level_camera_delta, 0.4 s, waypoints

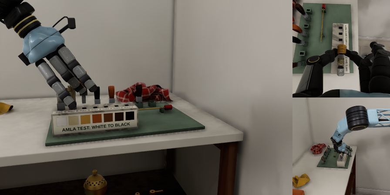R -179 112 647, 58 80 15, 25 0 -97, 12, tips 0 -19 176, 30 95 176, 0 16 178, -30 96 176. Camera 246, 0 22 98, 100 0 0

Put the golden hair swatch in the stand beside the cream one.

R499507501500500499488t500512496i500500500m500480492r500500500
